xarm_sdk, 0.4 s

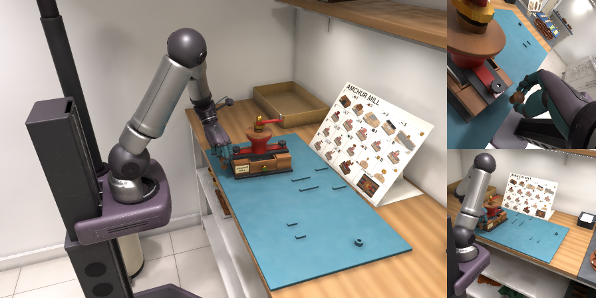R 374 145 90, 0 0 -100, 24 -97 0, 24, tips 15 27 124, 24 67 125, 6 66 125, -10 41 57, -21 40 52. Base. Camera 113 -862 748, 22 83 -51, 96 -28 -5
arm.set_servo_cartesian([373.6, 144.6, 90.4, 179.9, 0.1, 13.7])
arm.set_gripper_position(215)
arm.move_thumb(15.4, 26.9, 123.9)
arm.move_index(23.7, 66.6, 125.1)
arm.move_middle(5.7, 65.7, 125.0)
arm.move_ring(-9.7, 41.3, 56.5)
arm.move_little(-21.4, 40.4, 51.7)
base.move(0.0, 0.0, 0.0)

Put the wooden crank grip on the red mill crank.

arm.set_servo_cartesian([377.8, 144.7, 214.0, 179.9, 0.2, 13.7])
arm.set_gripper_position(86)
arm.move_thumb(17.2, 47.7, 117.8)
arm.move_index(22.8, 55.8, 122.2)
arm.move_middle(6.2, 55.2, 121.1)
arm.move_ring(-10.5, 42.0, 55.9)
arm.move_little(-21.3, 41.0, 51.1)
base.move(-0.1, -0.1, 0.0)
